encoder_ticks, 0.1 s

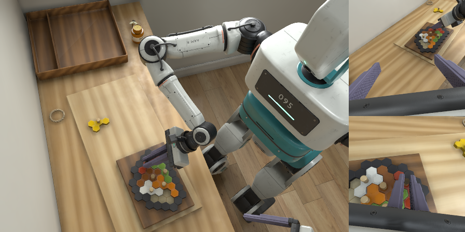R joints 84 30 -110 119 -142 97 126, 484 -178 57, 59 -33 -74, -49 -87 -1, 13. L joints 18 51 6 126 -91 81 -21, 449 208 239, 45 -66 -60, -84 -54 -4, 128. Torso joints 313. Base. Camera 714 142 1083, -36 -35 -87, -79 60 8
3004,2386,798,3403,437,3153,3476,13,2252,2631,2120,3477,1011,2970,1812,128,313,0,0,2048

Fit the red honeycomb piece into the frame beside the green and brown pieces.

3000,2385,795,3399,433,3150,3477,23,2253,2631,2119,3476,1010,2970,1812,128,313,0,0,2048
